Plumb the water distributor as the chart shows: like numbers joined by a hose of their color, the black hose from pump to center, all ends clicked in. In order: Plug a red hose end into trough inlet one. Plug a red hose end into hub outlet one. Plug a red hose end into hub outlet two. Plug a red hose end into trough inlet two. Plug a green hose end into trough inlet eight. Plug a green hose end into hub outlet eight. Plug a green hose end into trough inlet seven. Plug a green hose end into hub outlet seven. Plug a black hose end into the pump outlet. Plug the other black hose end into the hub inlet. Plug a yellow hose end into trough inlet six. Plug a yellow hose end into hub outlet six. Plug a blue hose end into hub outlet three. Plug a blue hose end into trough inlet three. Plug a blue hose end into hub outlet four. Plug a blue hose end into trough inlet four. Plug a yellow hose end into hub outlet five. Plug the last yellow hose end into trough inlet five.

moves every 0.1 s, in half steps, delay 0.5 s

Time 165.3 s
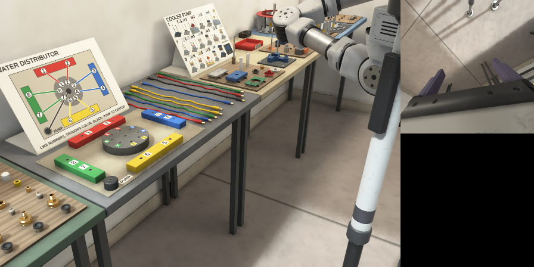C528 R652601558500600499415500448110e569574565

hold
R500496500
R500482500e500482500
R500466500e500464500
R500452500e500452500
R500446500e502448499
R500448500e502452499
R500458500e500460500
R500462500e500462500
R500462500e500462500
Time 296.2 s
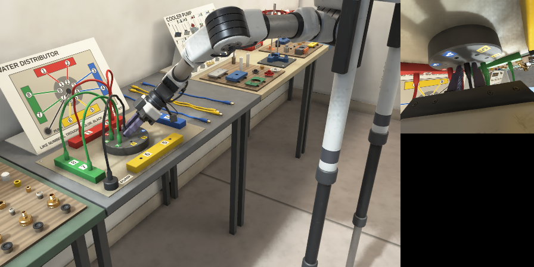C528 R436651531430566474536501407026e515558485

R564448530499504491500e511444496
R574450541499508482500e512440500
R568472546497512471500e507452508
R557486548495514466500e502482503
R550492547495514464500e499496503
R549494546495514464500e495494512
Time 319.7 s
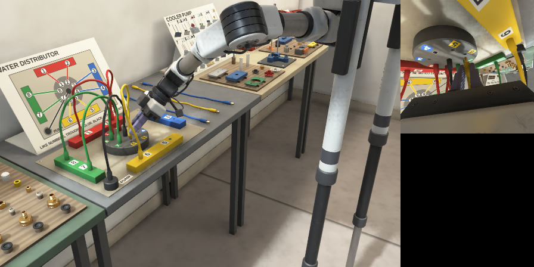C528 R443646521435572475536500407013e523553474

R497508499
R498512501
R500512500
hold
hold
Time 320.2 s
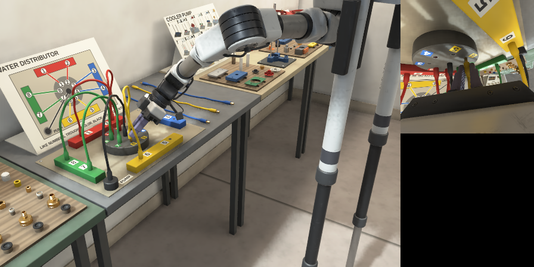C528 R443648521435572475536500407013e522555474

hold
R498508501
R498514501e496504505
R498518501
R498520501
R498522501
hold
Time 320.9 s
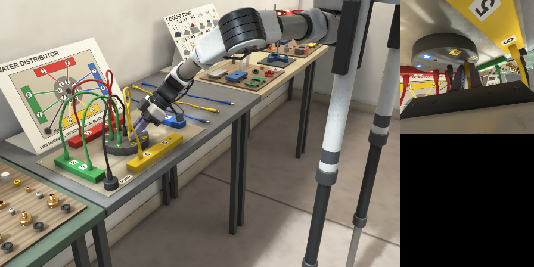C528 R443649521435571475536500407013e522557474

R498512501
R498508501
R498502501
R498500501
R498498501
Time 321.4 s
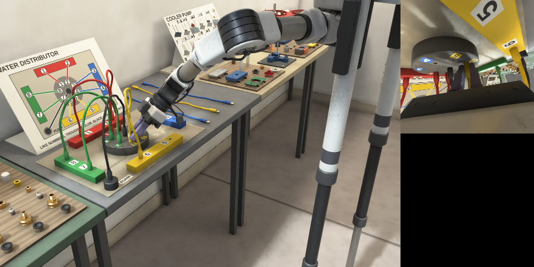C528 R443651521434571474536500407013e521558475

hold
hold
R498498501500500500514
hold
hold
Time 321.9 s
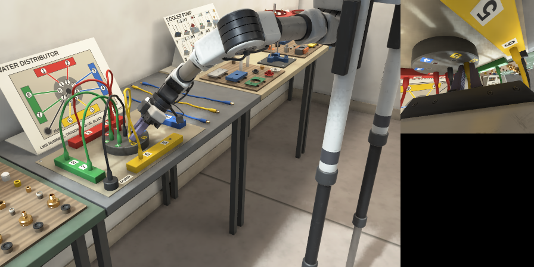C528 R443651521435572474536500407013e522557475

R498498501501502502500
hold
hold
hold
hold
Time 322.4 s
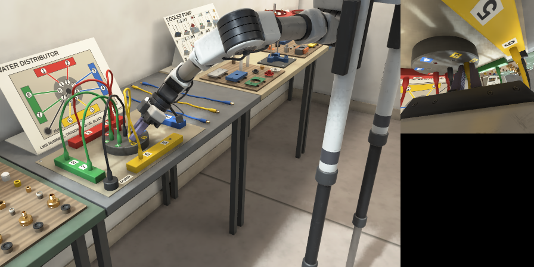C528 R443651521435572474536499407013e522557475

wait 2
R530472513500500496500e506470499
R558446529499504491500e514444497
R562448540499508482500e510438506
R551472545496512472500
R540488546495514466500e492480518
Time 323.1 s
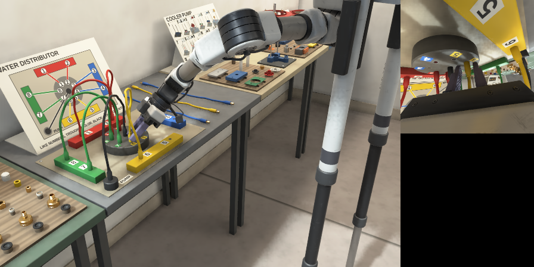C528 R442651521435572475536500407027e522557474

R534494547496516465500e493498508
R533494541496516465500e491500512
R533494541496514465500e484494525
R531496542496514465500
R531496542497516467500
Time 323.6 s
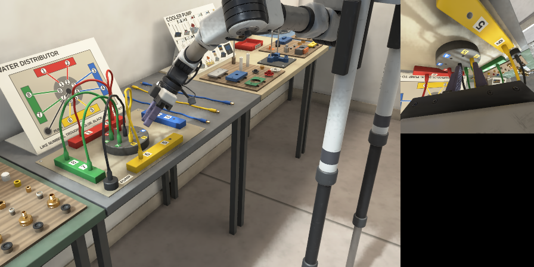C528 R455641530445580478528493404027e523546476

R533498541497516467500
R532500539497514467500
R532504539495514466500
R531506538495516466500e474514540
R531506538497516467500e476516539
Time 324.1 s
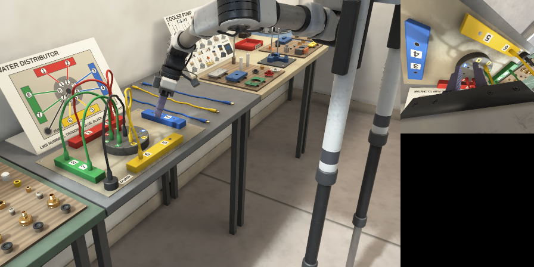C528 R463640541469593482511484402027e520545480

R530506536497514467500
R530508536497514467500
R529510534495514466500
R530512531495516466500
R530512531497516467500
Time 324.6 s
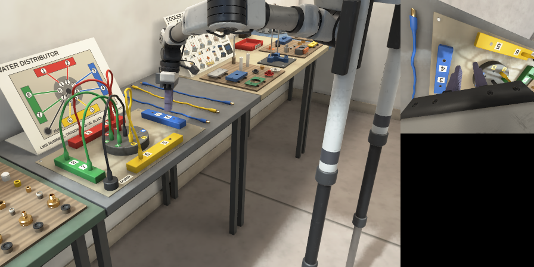C528 R472640552495598481491481402027e515548489

R528514532497514467500e480530553
R528514532496514468500e480522562
R528514532496516468500e483524563
R530514531496516468500
R527514531497514467500
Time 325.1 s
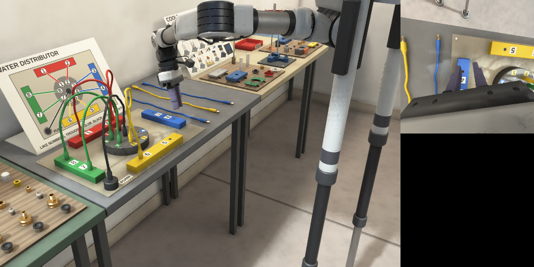C528 R480642561522595477472484405027e508555500

R527514531496514465500
R527514531495516466500
R524512530496514470500
R515506519498508480500
hold
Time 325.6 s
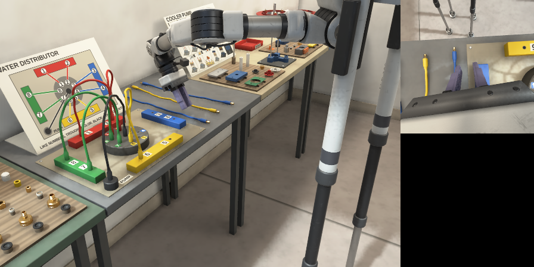C528 R487646569545584469455492411027e504563514

hold
hold
hold
R518518487499502503500e500498484
R538534474501506502500e502500467
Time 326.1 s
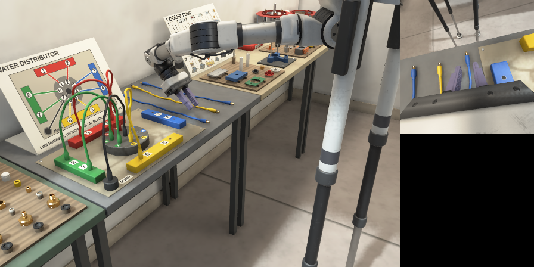C528 R493649576561570462445502416027e503574528

R540540473
R529538481501502502500
R519536489
R509528495500502500500
R503516498
R500506500500500500500
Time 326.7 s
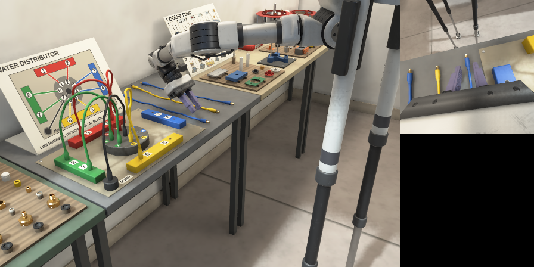C528 R496652573559570461444502417027e503574525

R500500500
R500500500500500500473
hold
hold
hold
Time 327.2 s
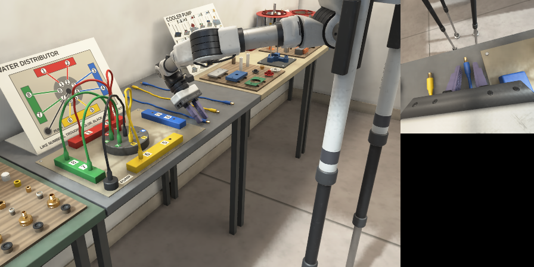C528 R501660570558571460442502418027e503578523

hold
hold
hold
hold
R498456501500500507500e498464488
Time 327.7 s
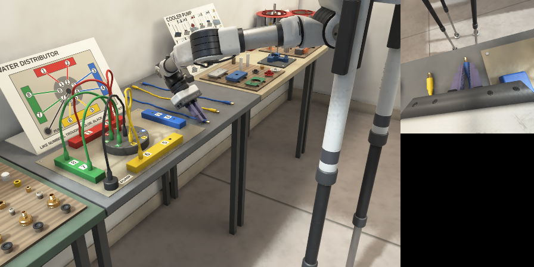C528 R501660570559571460442502418012e504578523

R497418502500502516500
R495414503502506527500
R496438505502508531500e503422482
R494452506501508534500
R494454506500508537500
R495454507501508538500
R495452507503508537500
R494452506503508537500
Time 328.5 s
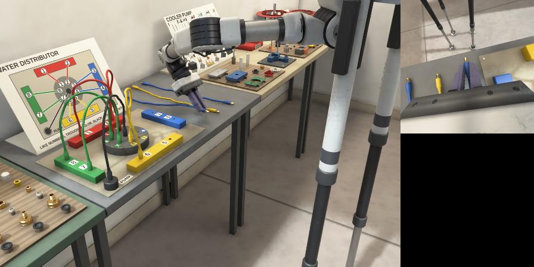C528 R500647571549577459441495420012e503567519

R492452507501508538500
R492452507500508537500
R492452507500508537500e511468496
R491452505501508538500e511472491
R490454506503506537500e508482491
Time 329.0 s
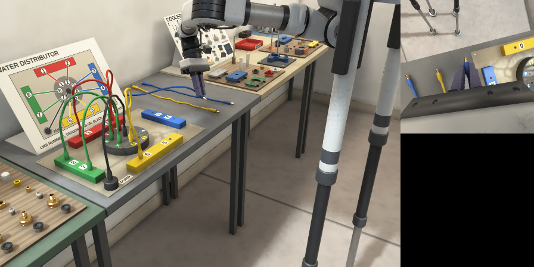C528 R499635572518589457440475424012e506550516

R487454505504506539500e506488490
R485458502504504539500
R479458500506504538500e509480492
R477460500507504537500e504498484
R473464497510502538500e505500481
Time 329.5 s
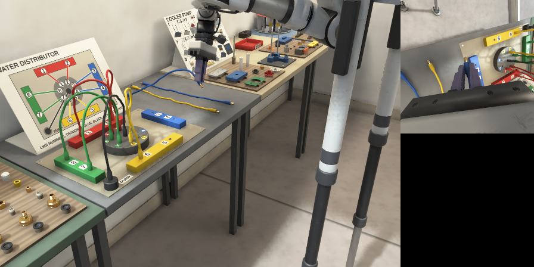C528 R497623573484589458447456428012e509538514

R467470494512500537500
R457476490514498536500
R451484487517498534500
R443496482522496531500e502528455
R435506475528492528500e499548443
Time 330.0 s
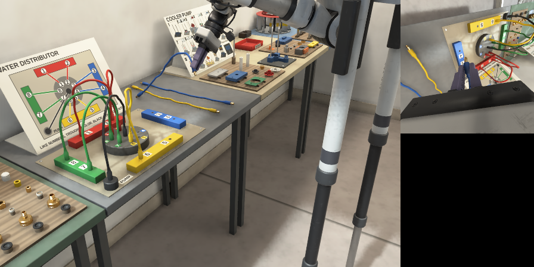C528 R492611574452580463462443427012e511535511

R426518471530490524500
R421526467531490522500
R418534462532490516500
R414542455535490512500e519548432
R416550449536492507500e525550431
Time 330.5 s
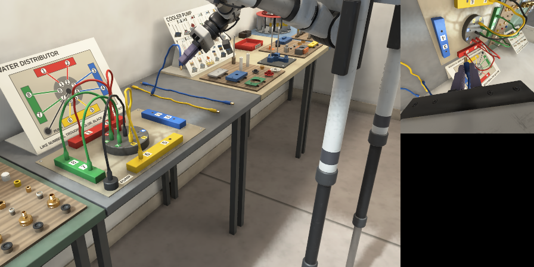C528 R481606571430566472481445418012e513535504

R422556444535494501500e528554433
R429564437530496492500e535554429
R439570434529498486500e535550441
R449574439525500483500
R458574450521500484500
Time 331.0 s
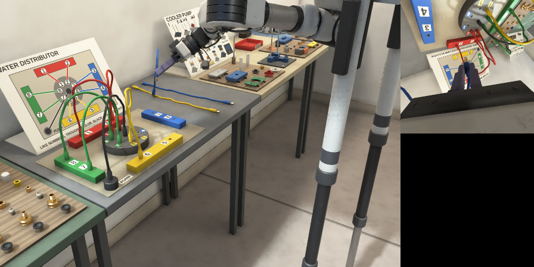C528 R460613562421559482499469405012e515548488

R475576468512502489500
R490570487
R499544498e496522505
hold
hold
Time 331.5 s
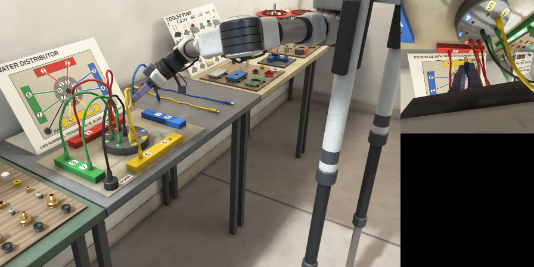C528 R442630546426567495502495400012e523561472

hold
hold
hold
hold
R500502500
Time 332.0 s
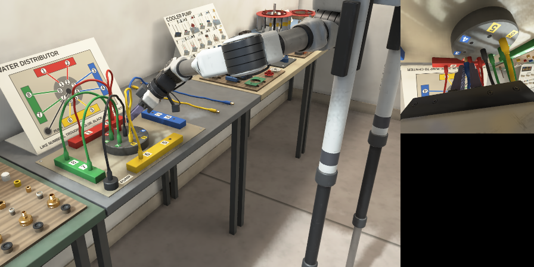C528 R438644542429571500501501400012e524569471

R502510499
R502518499500498500500
R502518499e498506504
R502516499
R501510502
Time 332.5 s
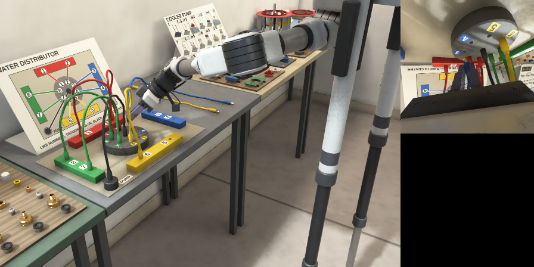C528 R438643542429571500501501400012e524569471

R501508502
R496502500
R496504500
R497508499
R499512498
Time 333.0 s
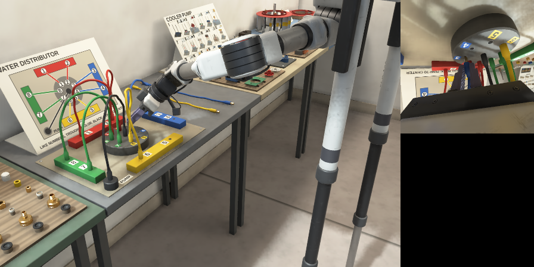C528 R439647541429571499502501400012e523571471

R499512498
hold
hold
hold
hold
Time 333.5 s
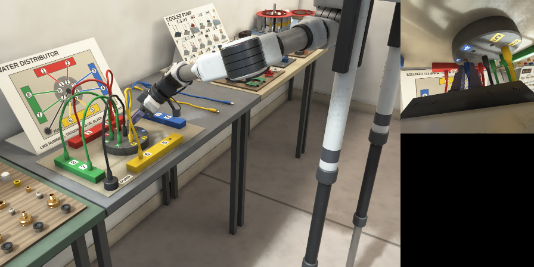C528 R439648542429571499502501400012e523572472

R498510501
R500514500
R500518500
R500524500501500497500
R498524501
R498518501
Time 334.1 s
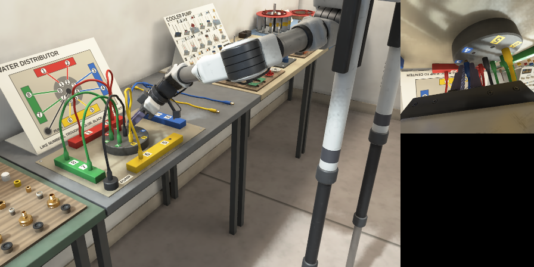C528 R439649542429571499502501400012e523573472

R500514500
R500508500
R500504500
R500500500
hold
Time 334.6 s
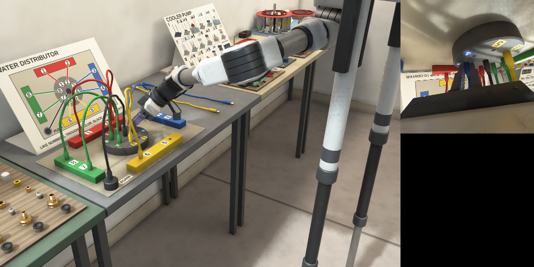C528 R439651542429570499502501400012e523575472

hold
hold
hold
R500500500500500500515
R500500500500500500514
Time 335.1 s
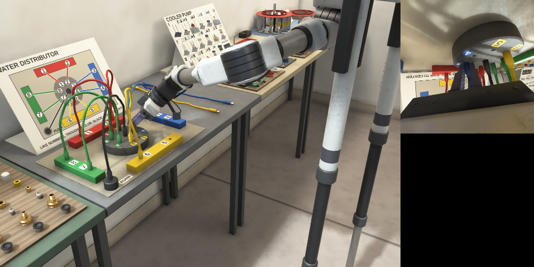C528 R439651542429571499502501400012e524574472

hold
hold
hold
hold
hold
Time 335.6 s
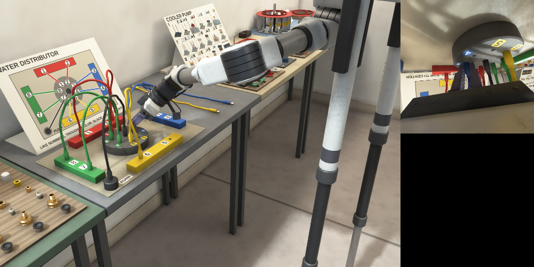C528 R439651542430571499502501400012e524574472

hold
hold
hold
R532470507501498497500e506472490
R564442519501494495500e506456490
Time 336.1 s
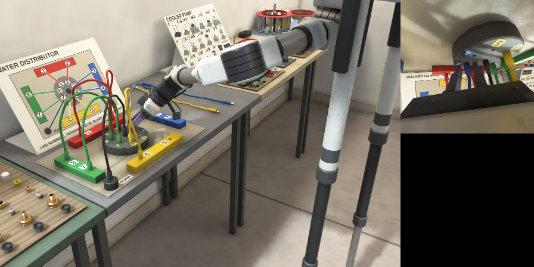C528 R439651542430571499502501400026e524574472

R566444543505484488500e487470514
R549468566508474482500e465490543
R538484582508470477500e448502571
R534490584507470475500e448506578
R533490582509470476500e453510580
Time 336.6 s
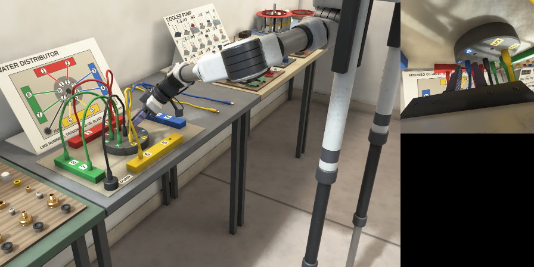C528 R443647543430572499503501400026e524572471

R533490582509470476500
R533488582509470476500
R533492582509470476500
R527492579509470479500e474514579
R522496575510470478500e479512576
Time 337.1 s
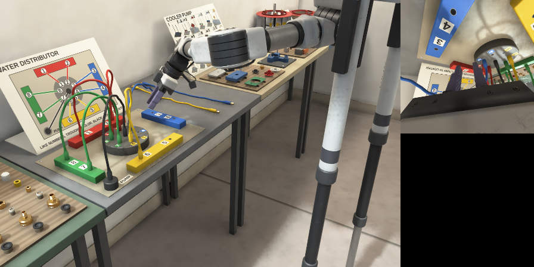C528 R455640561446583489526505404026e516569483

R516498572511468480500e484512569
R509504568514468480500
R502506564516470484500
R497508559517470486500
R491512556517468486500
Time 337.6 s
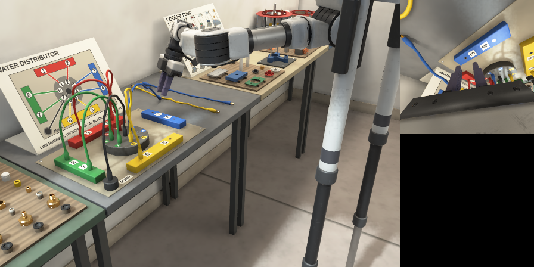C528 R463637582468594485552504415026e507573503

R487514554517468486500
R482516549518468487500e501518538
R479518549519468489500e502516536
R477518545519468489500
R478518547519470489500
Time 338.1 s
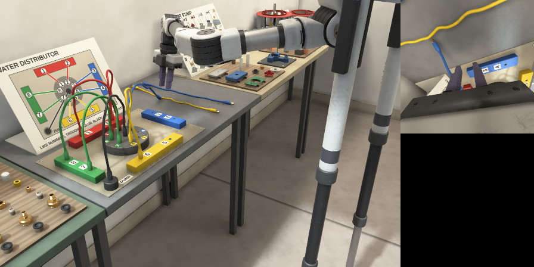C528 R464638599488599492575504434026e504579519

R476518546517468490500
R476516543518470492500
R486512529513482495500
hold
R498500501500498500500
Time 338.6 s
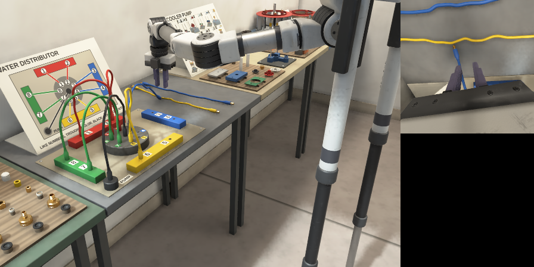C528 R459643612501600507591502459026e504584530

hold
hold
hold
R500522500501502502500
R500542500
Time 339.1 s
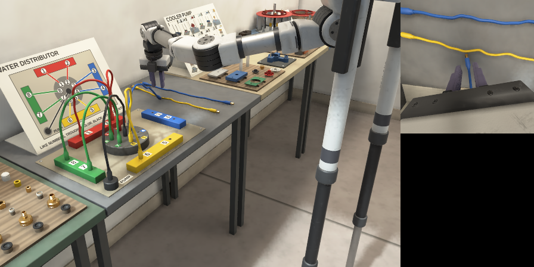C528 R455645620505598517597500476026e506588537

R500548500e505518504
R498536501e503508505
R500530500
R500526500
R500516500
hold
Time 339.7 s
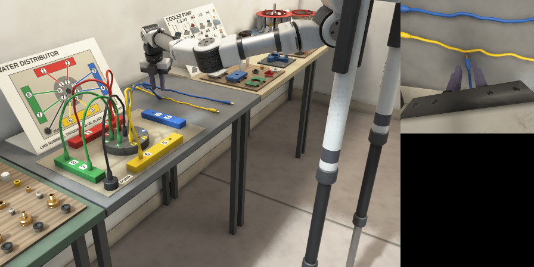C528 R455650619504598517597500475026e506590537

hold
R500500500500500500474
hold
hold
hold
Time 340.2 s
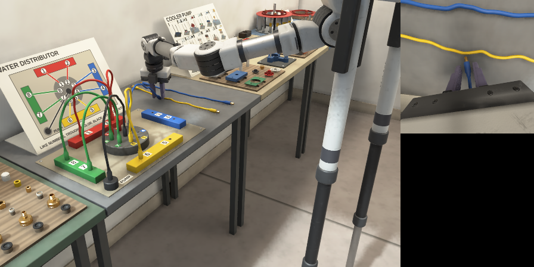C528 R455657620504598517597500475026e507593538

hold
hold
hold
hold
R501462497488506507500
R502428492476512511500
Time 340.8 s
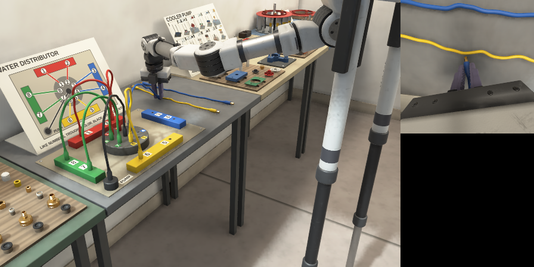C528 R455657620504598517597500475013e507593538

R503428477471514514500
R504458459470514515500e491458492
R503480445470514515500e490464483
R504488442470514515500e494476481
R506490441470514515500e495480480
R506490441470514515500e495478480
R506490441470514515500
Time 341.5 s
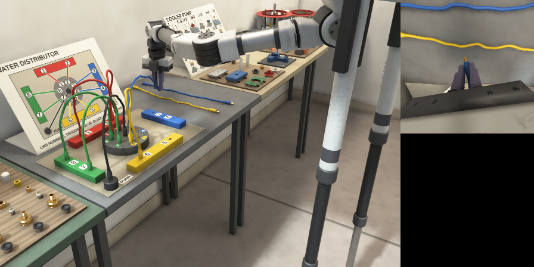C528 R456646616497600501594504467013e505586540

R506490441470514515500
R504490442470514515500
R504492442469512513500
R498496441469512513500e499480489
R492502442470514515500e498480492
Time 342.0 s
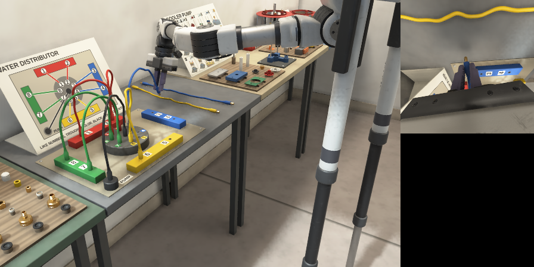C528 R457643601481595476588506454013e504578534

R481514446473512513500e499490491
R473524453476510511500e500502493
R479516471486506508500e500502500
R492506491
hold
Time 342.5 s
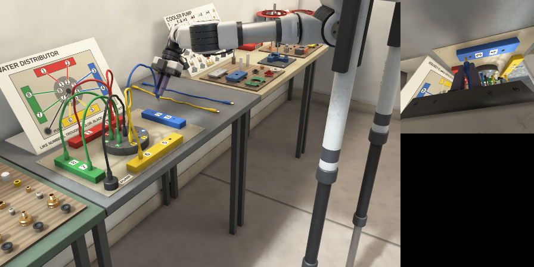C528 R458641586465582454581503442013e503574529

hold
hold
hold
hold
R500510500499500498500
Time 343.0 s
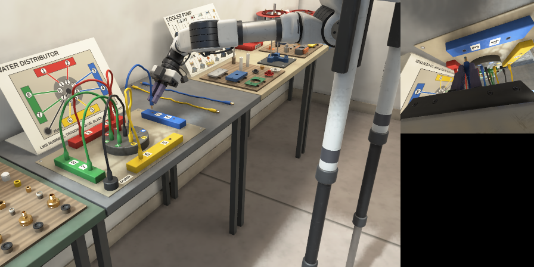C528 R454645578456572446577500437013e503572528

R501520502
R501522502
R501516502
R500510500
hold
R497504499
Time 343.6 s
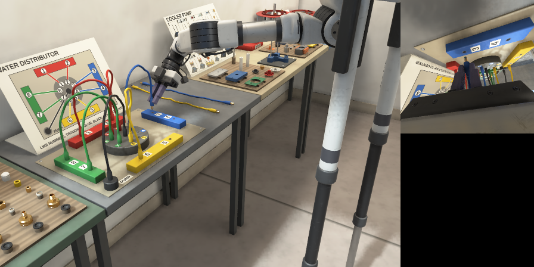C528 R454646578457572446577499437013e503573528

R496504498
R499508498
R500512500
hold
hold
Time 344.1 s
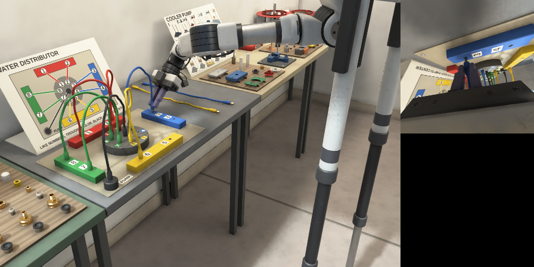C528 R454649578456572446577499437013e503576529

R500504500
hold
hold
R500508500
R497512499
